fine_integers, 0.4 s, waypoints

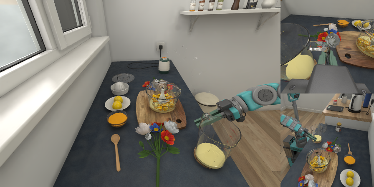R 388 -278 851, 86 4 -51, 2 -100 -4, 10. Camera 616 138 1258, 1 -85 -53, -100 1 -3
38850,-27803,85108,-26855,-15,-15380,964

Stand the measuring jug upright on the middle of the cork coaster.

38872,-27818,84447,-26820,39,-15321,0
